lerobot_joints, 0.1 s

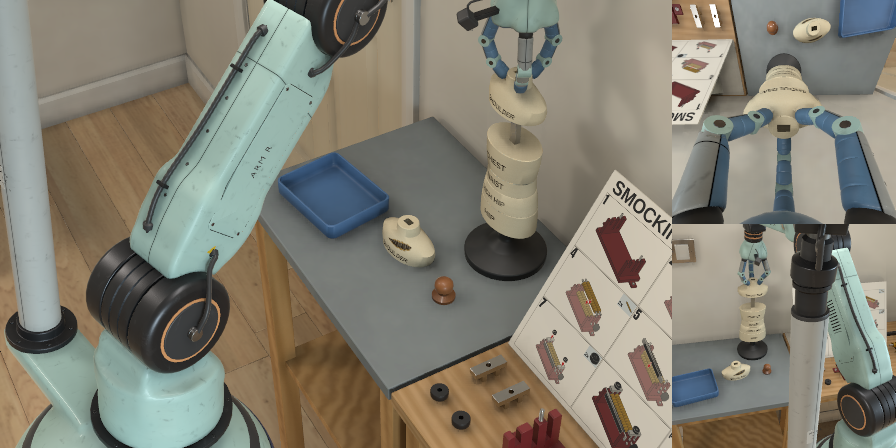R joints -5 31 60 -1 80 -43, 588 52 338, 1 0 -100, 66 75 0, 30, tips 0 -23 146, 20 12 145, -19 11 146. Torso joints 276. Base. Camera -376 -808 1206, 44 60 -67, 78 -62 -4
{"j1.pos": -5.2, "j2.pos": 31.5, "j3.pos": 59.9, "j4.pos": -0.8, "j5.pos": 80.4, "j6.pos": -43.1, "grip.pos": 21, "thumb_x.pos": 0.0, "thumb_y.pos": -23.2, "thumb_z.pos": 145.7, "index_x.pos": 19.8, "index_y.pos": 11.6, "index_z.pos": 145.4, "middle_x.pos": -19.5, "middle_y.pos": 11.4, "middle_z.pos": 145.5, "t1.pos": 275.6, "forward.pos": 0.0, "left.pos": 0.0, "turn_left.pos": 0.0}

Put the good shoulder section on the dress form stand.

{"j1.pos": -5.2, "j2.pos": 31.6, "j3.pos": 60.6, "j4.pos": -0.8, "j5.pos": 79.7, "j6.pos": -43.1, "grip.pos": 10, "thumb_x.pos": 0.0, "thumb_y.pos": -9.3, "thumb_z.pos": 139.8, "index_x.pos": 2.9, "index_y.pos": 1.5, "index_z.pos": 136.5, "middle_x.pos": -2.7, "middle_y.pos": 1.2, "middle_z.pos": 136.6, "t1.pos": 275.6, "forward.pos": 0.0, "left.pos": 0.0, "turn_left.pos": 0.0}
